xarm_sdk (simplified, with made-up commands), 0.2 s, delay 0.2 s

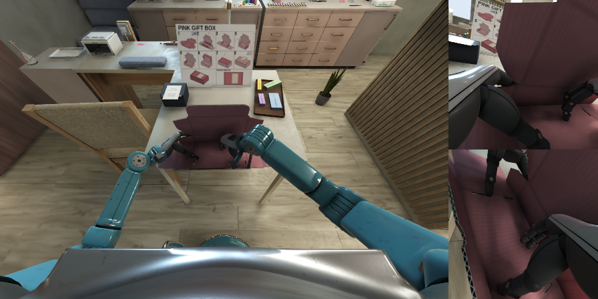R 481 -17 796, 1 1 -100, 80 60 1, 74, tips 15 -1 124, 21 88 125, 4 87 124. L 513 117 819, 12 -86 -49, -99 -5 -15, 96, tips 15 9 124, 21 -101 126, 4 -102 125. Base. Head 0 56. Camera 148 1 1323, 56 0 -83, 0 -100 0
right.set_servo_cartesian([481.4, -16.8, 796.4, 179.4, -0.2, 126.8])
right.set_gripper_position(652)
right.move_thumb(14.9, -1.0, 124.0)
right.move_index(21.5, 88.4, 125.0)
right.move_middle(4.2, 86.8, 124.3)
left.set_servo_cartesian([512.8, 116.5, 818.9, -162.8, -58.8, -101.9])
left.set_gripper_position(846)
left.move_thumb(14.7, 8.9, 124.0)
left.move_index(20.9, -101.0, 125.7)
left.move_middle(4.2, -102.1, 125.5)
base.move(0.0, 0.0, 0.0)
head.move(0.1, 55.9)

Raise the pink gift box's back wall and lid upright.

right.set_servo_cartesian([480.2, -20.2, 781.4, 180.4, 0.0, 126.6])
right.set_gripper_position(624)
right.move_thumb(15.4, 5.0, 124.8)
right.move_index(21.2, 89.8, 125.2)
right.move_middle(3.8, 89.7, 124.9)
left.set_servo_cartesian([530.9, 110.4, 807.5, -154.6, -53.8, -105.5])
left.set_gripper_position(841)
left.move_thumb(14.7, 9.2, 124.3)
left.move_index(22.1, -104.5, 123.7)
left.move_middle(3.8, -101.9, 125.1)
base.move(-0.1, 0.0, 0.0)
head.move(0.0, 55.9)
